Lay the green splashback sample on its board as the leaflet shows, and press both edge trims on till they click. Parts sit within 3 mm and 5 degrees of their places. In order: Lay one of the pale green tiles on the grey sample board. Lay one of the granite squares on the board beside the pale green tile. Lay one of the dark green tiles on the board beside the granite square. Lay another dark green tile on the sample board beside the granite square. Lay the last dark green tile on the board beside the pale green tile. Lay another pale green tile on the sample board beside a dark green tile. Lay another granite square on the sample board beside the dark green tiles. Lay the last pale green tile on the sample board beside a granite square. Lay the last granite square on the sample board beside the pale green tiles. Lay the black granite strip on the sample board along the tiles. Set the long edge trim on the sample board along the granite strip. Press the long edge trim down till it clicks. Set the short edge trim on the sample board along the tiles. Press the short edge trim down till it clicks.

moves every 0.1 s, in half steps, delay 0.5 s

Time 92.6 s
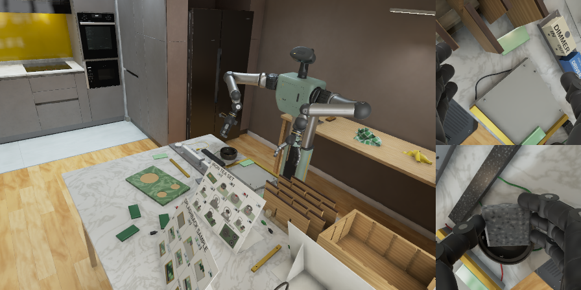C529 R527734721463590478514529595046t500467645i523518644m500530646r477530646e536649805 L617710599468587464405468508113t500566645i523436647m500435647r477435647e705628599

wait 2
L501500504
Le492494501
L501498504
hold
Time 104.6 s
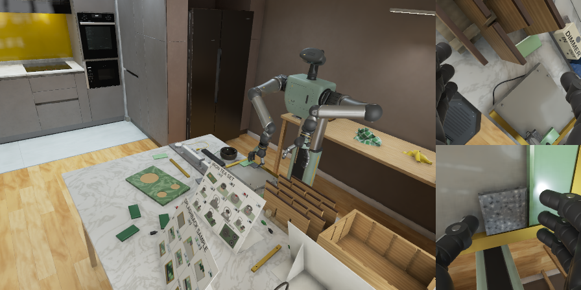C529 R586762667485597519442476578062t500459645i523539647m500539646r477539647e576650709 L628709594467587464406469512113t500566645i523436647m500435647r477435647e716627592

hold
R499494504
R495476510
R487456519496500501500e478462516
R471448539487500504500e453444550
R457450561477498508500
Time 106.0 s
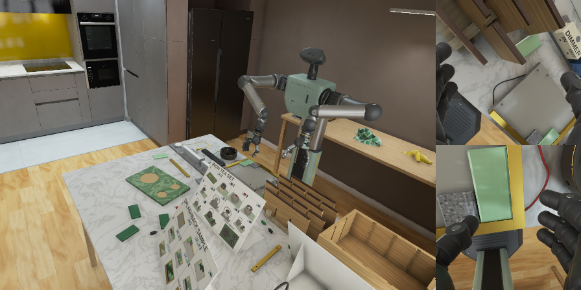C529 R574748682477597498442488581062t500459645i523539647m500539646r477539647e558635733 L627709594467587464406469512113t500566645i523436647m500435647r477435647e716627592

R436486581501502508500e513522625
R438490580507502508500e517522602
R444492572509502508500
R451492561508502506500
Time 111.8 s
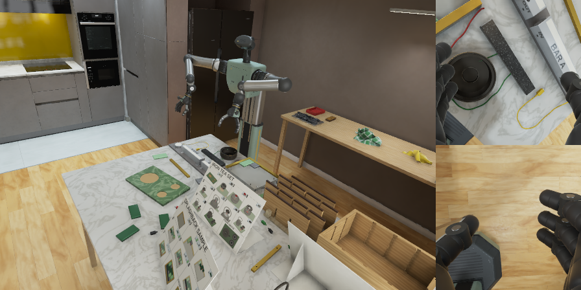C529 R434737820463590479435491576062t500459645i523539647m500539646r477539647e445638901 L534709695470587461405469503113t500566645i523436647m500435647r477435647e622627700

B502453566
B503450570
B503449573
B504446577
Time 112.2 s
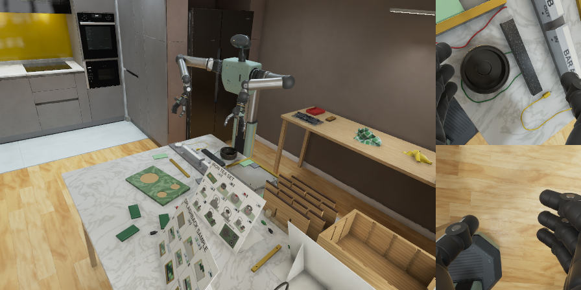C529 R429736811466590474426491567062t500459645i523539647m500539646r477539647e428638892 L544709700476587458405469491113t500566645i523436647m500435647r477435647e631627718

B504445580
B504444581
B504442583
B505441583
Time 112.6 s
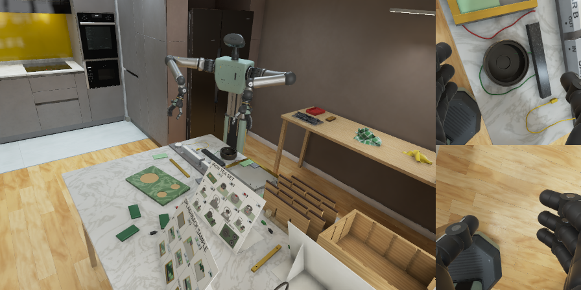C529 R422736794472590467413491549062t500459645i523539647m500539646r477539647e406638875 L560709712486587453410469470113t500566645i523436647m500435647r477435647e640627744

B505441584
B505442584
B504442584
B504443582
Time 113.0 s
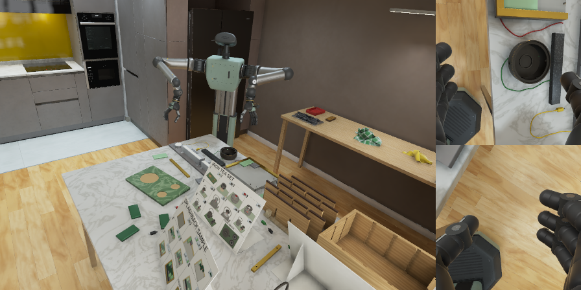C529 R420737773481590461404491526062t500459645i523539647m500539646r477539647e385638848 L573709727497587451420469449113t500566645i523436647m500435647r477435647e643627778

B504444579
B504446576
B504448574
B503451571
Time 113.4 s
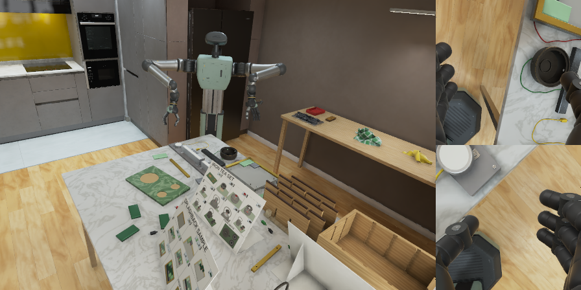C529 R423737753492590458400491501062t500459645i523539647m500539646r477539647e370638816 L583709747510587452435469430113t500566645i523436647m500435647r477435647e638627814

B503454566
B503456563
B502460557
B501464552
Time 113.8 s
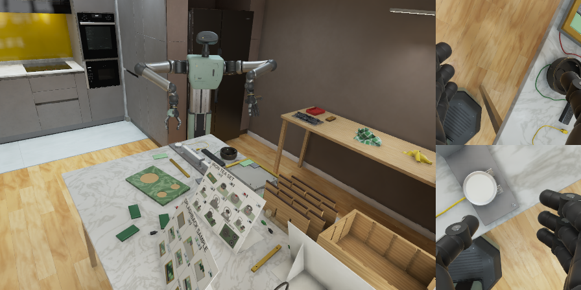C529 R430737734502590457403491477062t500459645i523539647m500539646r477539647e364638783 L587709767521587456454469417113t500566645i523436647m500435647r477435647e624627845

B501468546
B501471541
B501475535
B501481528
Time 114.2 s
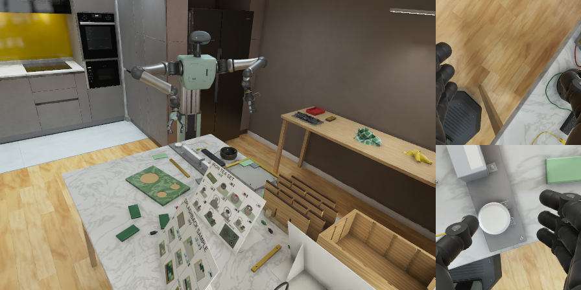C529 R440737720511590458410491458062t500459645i523539647m500539646r477539647e365638754 L587709784529587461472469409113t500566645i523436647m500435647r477435647e607627868

B501486521
B500490515
B500494508
hold
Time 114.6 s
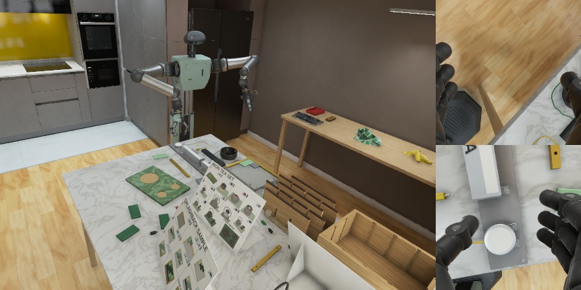C529 R448737713516590460416491446062t500459645i523539647m500539646r477539647e369638734 L585709795534587466484469406113t500566645i523436647m500435647r477435647e592627883

hold
hold
hold
hold
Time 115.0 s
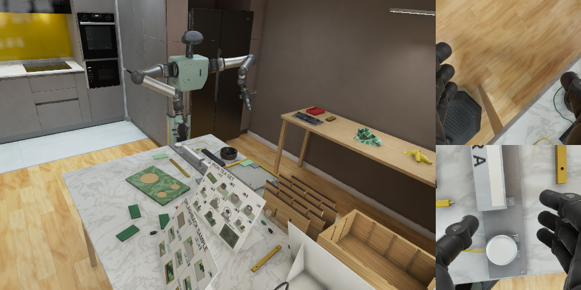C529 R452737709518590461420491441062t500459645i523539647m500539646r477539647e373638725 L584709800536587468490469405113t500566645i523436647m500435647r477435647e585627889

hold
B500499500
B500496500
B500492500
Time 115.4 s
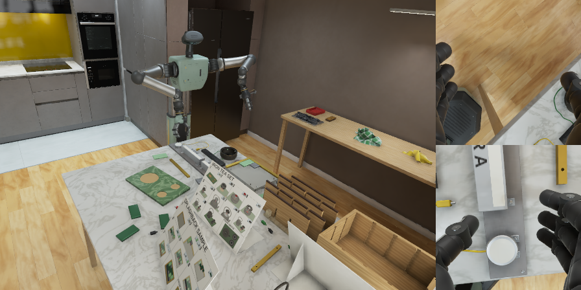C529 R452737709518590461420491441062t500459645i523539647m500539646r477539647e373638724 L584709800536587468490469405113t500566645i523436647m500435647r477435647e584627889

B500487500
B500483500
B500478500
B500474500
B500470500
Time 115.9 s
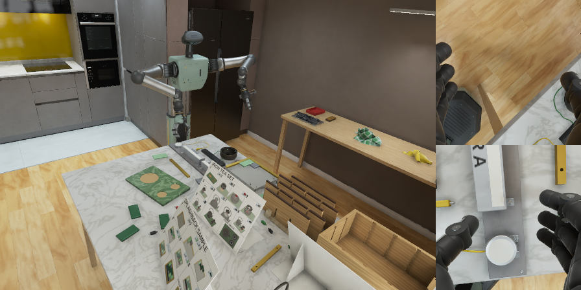C529 R451736709518590461420491441062t500459645i523539647m500539646r477539647e372638724 L583709800536587468490469405113t500566645i523436647m500435647r477435647e583627889

B500466500
B500461500
B500458500
B500454500
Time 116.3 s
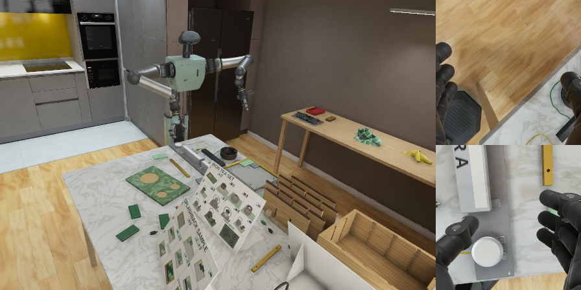C529 R445736704518590461420491441062t500459645i523539647m500539646r477539647e367638720 L576709795536587468490469405113t500566645i523436647m500435647r477435647e578627884

B500451500
B501448500
B501445500
B500441500
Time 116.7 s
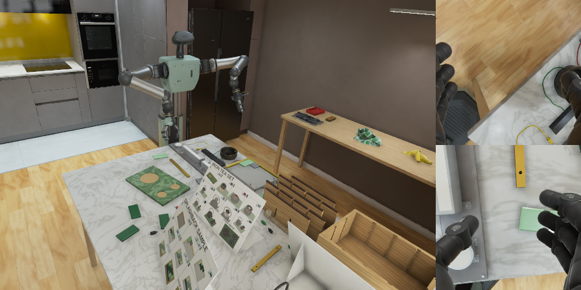C529 R434736696518590461420491441062t500459645i523539647m500539646r477539647e355638711 L566709787536587468490469405113t500566645i523436647m500435647r477435647e566627875

B500438500
B500436500
B500435500
B500432500
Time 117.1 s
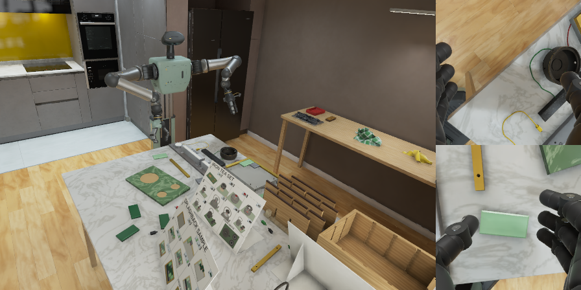C529 R414736681518590461420491441062t500459645i523539647m500539646r477539647e338638698 L546709772536587468490469405113t500566645i523436647m500435647r477435647e549627862

B500432500
B500430500
B501427500
B501428500
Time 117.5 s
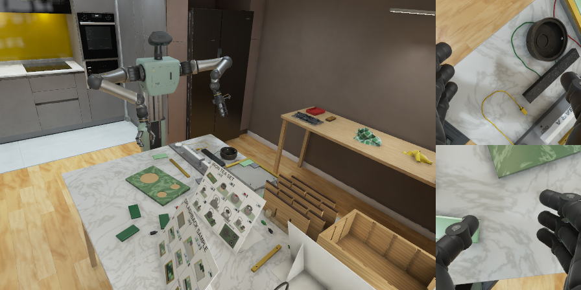C529 R396737666518590461420491441062t500459645i523539647m500539646r477539647e317638681 L527709757536587468490469405113t500566645i523436647m500435647r477435647e528627846

B500428500
B500427500
B500426500
B500428500
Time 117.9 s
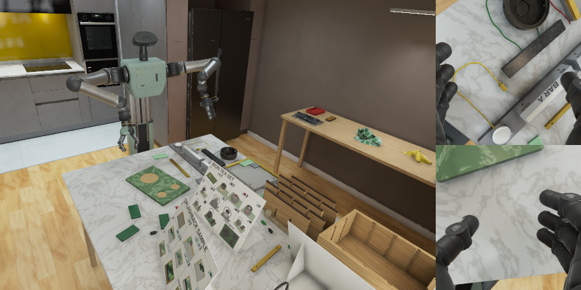C529 R368736646518590461420491441062t500459645i523539647m500539646r477539647e292638663 L500709737536587468490469405113t500566645i523436647m500435647r477435647e503627828

B500428500
B500429500
B500430500
B501431500
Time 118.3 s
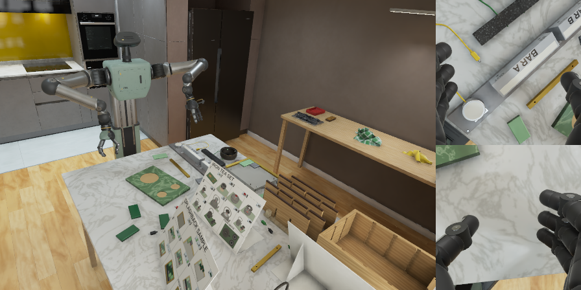C529 R343737626519590461420491441062t500459645i523539647m500539646r477539647e267638643 L474709717536587468490469405113t500566645i523436647m500435647r477435647e478627808

B501433500
B500434500
B500438500
B500440500
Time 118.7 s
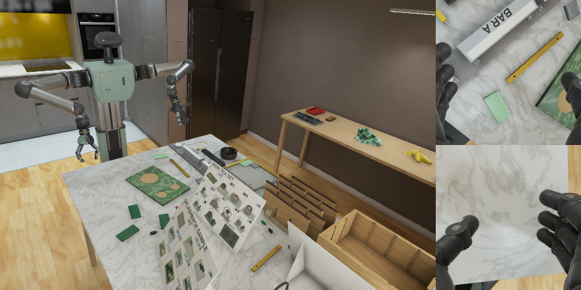C529 R317737607519590461420491441062t500459645i523539647m500539646r477539647e241638624 L449709697536587468490469405113t500566645i523436647m500435647r477435647e453627789

B500443500
B500445500
B500449500
B500452500
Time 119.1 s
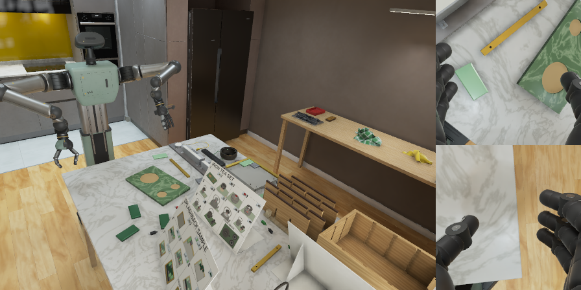C529 R294737589519590461420491441062t500459645i523539647m500539646r477539647e218638606 L426709679536587468490469405113t500566645i523436647m500435647r477435647e429627771

B500455500
B500459500
B500463500
B501467500
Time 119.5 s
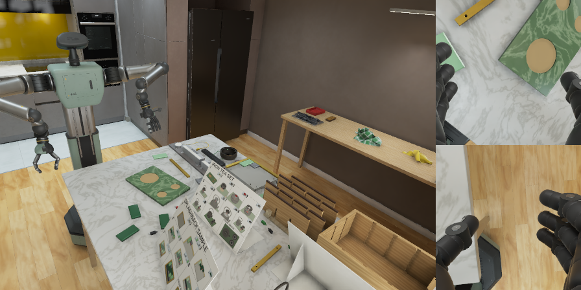C529 R274737574519590461420491441062t500459645i523539647m500539646r477539647e198638591 L406709665537587468490469405113t500566645i523436647m500435647r477435647e409627755

B501472500
B500476500
B500480501
B500485500
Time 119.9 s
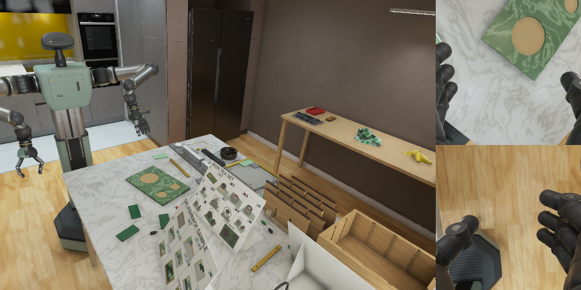C529 R259737562519590461420491441062t500459645i523539647m500539646r477539647e182638579 L391709653537587468490469405113t500566645i523436647m500435647r477435647e393627743

B500489500
B500494500
B500497501
B500497504
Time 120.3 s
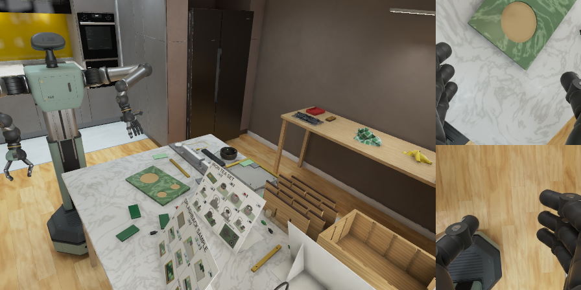C529 R250737555519590461420491441062t500459645i523539647m500539646r477539647e172638571 L381709645537587468490469405113t500566645i523436647m500435647r477435647e383627735

B500493511
B500487518
B500481525
B501477531
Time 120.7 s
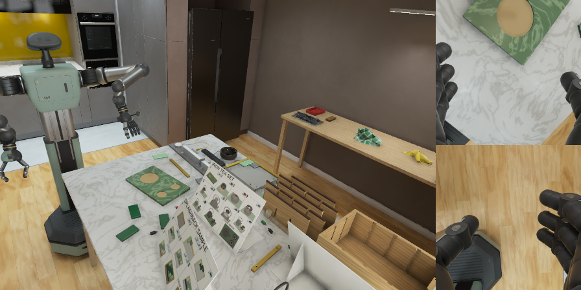C529 R246737552519590461420491441062t500459645i523539647m500539646r477539647e168638567 L378709643537587468490469405113t500566645i523436647m500435647r477435647e379627733

B501473538
B501469543
B501464550
B502461555
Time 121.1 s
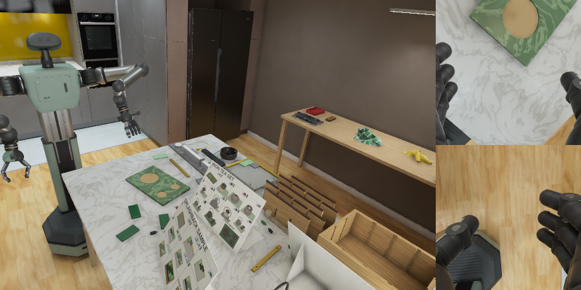C529 R250736551520590462422491438062t500459645i523539647m500539646r477539647e169638564 L378709647538587469494469405113t500566645i523436647m500435647r477435647e375627735

B503457560
B503454564
B503450569
B503448571
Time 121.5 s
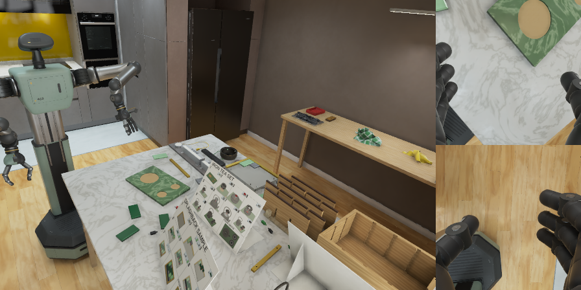C529 R258737545525590465430491429062t500459645i523539647m500539646r477539647e176638549 L373709656541587474506469405113t500566645i523436647m500435647r477435647e361627743

B504446575
B504445578
B504442582
B504441582
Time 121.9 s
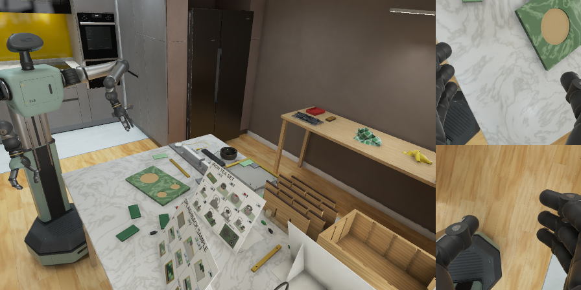C529 R270736540530590469443491418062t500459645i523539647m500539646r477539647e190638528 L366709668545587481521469407113t500566645i523436647m500435647r477435647e337627752

B505440583
B505440583
B505440584
B504441582
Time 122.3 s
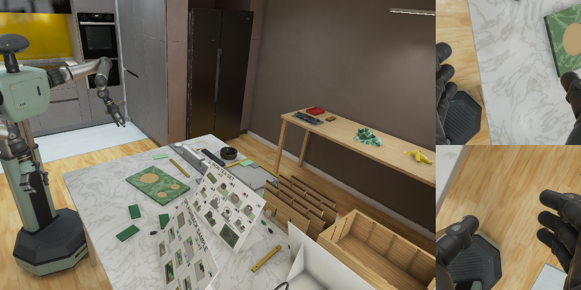C529 R290737534537590478466491406062t500459645i523539647m500539646r477539647e213638506 L350709683548587493544469416113t500566645i523436647m500435647r477435647e305627757

B504442582
B504444579
B504445576
B504447573
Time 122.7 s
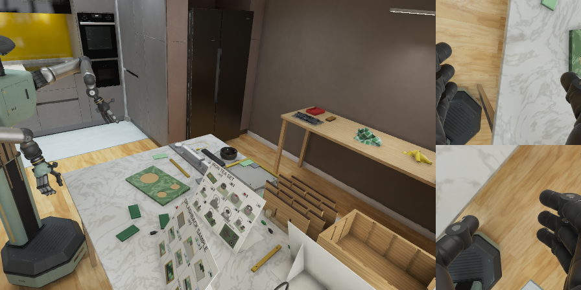C529 R311737535541590488490491401062t500459645i523539647m500539646r477539647e244638487 L331709693548587506564469430113t500566645i523436647m500435647r477435647e269627754

B504450570
B503452568
B502455563
B502459557
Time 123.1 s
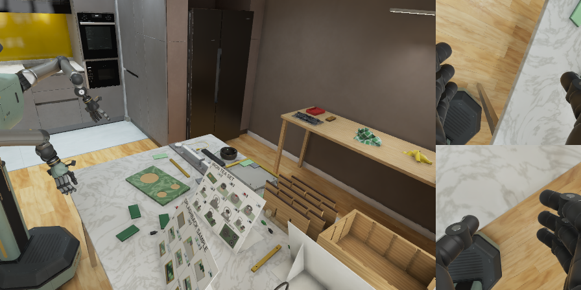C529 R331737540543590499515491402062t500459645i523539647m500539646r477539647e277638478 L311709699546587517579469448113t500566645i523436647m500435647r477435647e236627742

B502462553
B502467546
B501470541
B501475535
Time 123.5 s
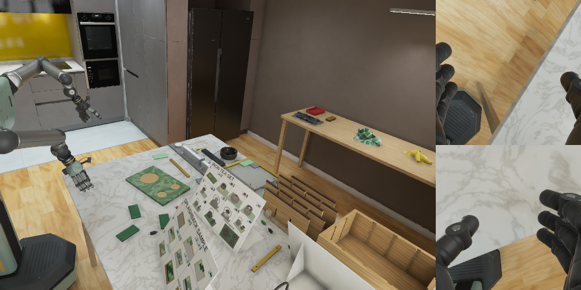C529 R346737549542590508536491407062t500459645i523539647m500539646r477539647e308638476 L293709700541587527589469465113t500566645i523436647m500435647r477435647e210627726

B500480528
B500485521
B500490514
B500495508
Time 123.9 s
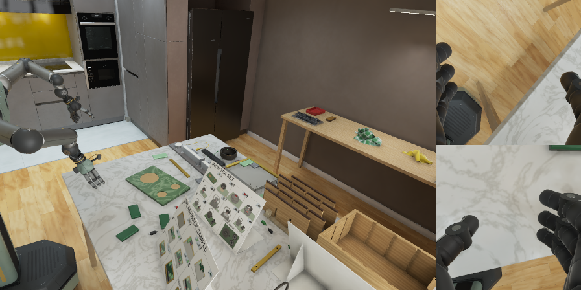C529 R356737557541590514549491414062t500459645i523539647m500539646r477539647e330638480 L280709698536587533593469479113t500566645i523436647m500435647r477435647e193627710

B501497502
B503493498
B506486495
B508478493
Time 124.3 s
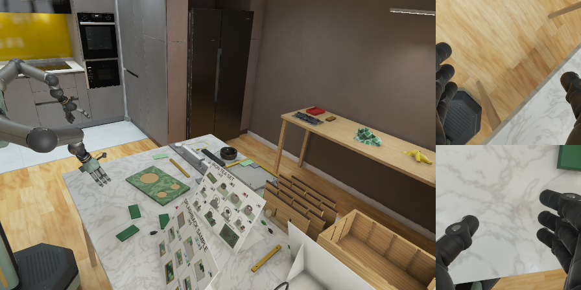C529 R361737561539590517556491418062t500459645i523539647m500539646r477539647e342638483 L274709696533587535594469487113t500566645i523436647m500435647r477435647e185627700

B511471491
B514464489
B516458487
B518452486
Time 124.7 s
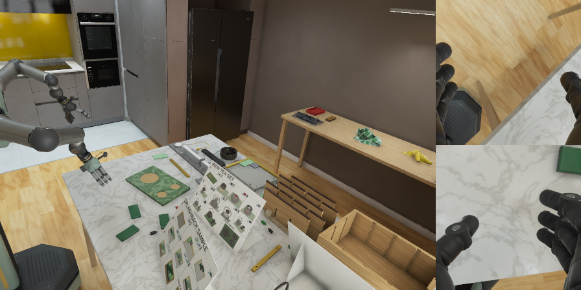C529 R361736562539590517557491418062t500459645i523539647m500539646r477539647e345638482 L274709696534587535594469487113t500566645i523436647m500435647r477435647e186627698

B519448485
B521443482
B522440481
B524436481
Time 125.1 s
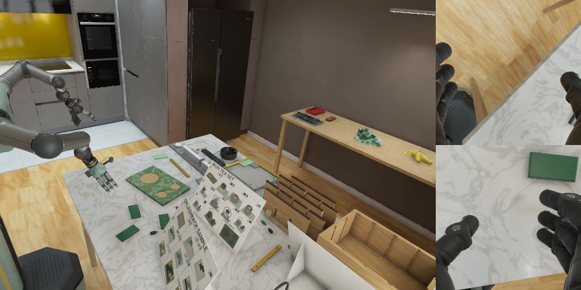C529 R375737548540590516554491416062t500459645i523539647m500539646r477539647e353639472 L292709685534587534594469484113t500566645i523436647m500435647r477435647e201627692

B524435481
B524434479
B524434479
B524436480
